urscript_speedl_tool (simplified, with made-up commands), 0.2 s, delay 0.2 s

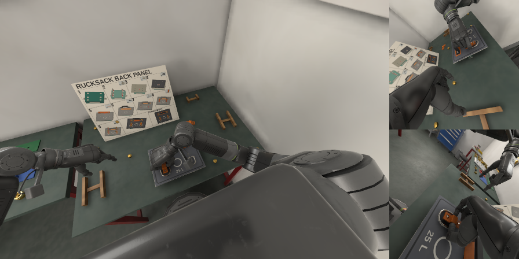R -138 574 197, -5 100 0, -93 -5 -36, 11, tips 18 28 106, 19 61 108, 7 45 63, -10 43 56, -22 42 51. L -367 507 176, 0 100 0, -79 0 -62, 55, tips 15 1 125, 15 -94 126, 6 -44 74, -10 -40 66, -21 -39 59. Base. Head -23 55. Camera 1465, 0 82 57, 100 0 0

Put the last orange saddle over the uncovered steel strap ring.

right: speedl(in_tool([0.000, 0.000, 0.000, 0.00, 0.00, 0.00]), a=5)
right: rq_move(201)
right: set_thumb([0.000, -0.001, -0.001])
right: set_index([-0.003, 0.016, -0.001])
right: set_middle([0.000, 0.002, 0.022])
right: set_ring([0.000, -0.005, 0.017])
right: set_little([0.001, -0.004, 0.017])
left: speedl(in_tool([0.000, 0.000, 0.000, 0.00, 0.00, 0.00]), a=5)
left: rq_move(109)
left: set_thumb([0.000, 0.000, 0.000])
left: set_index([0.000, 0.000, 0.000])
left: set_middle([0.000, 0.000, 0.000])
left: set_ring([0.000, 0.000, 0.000])
left: set_little([0.000, 0.000, 0.000])
set_base([0.000, 0.000, 0.00])
set_head([0.00, 0.00])
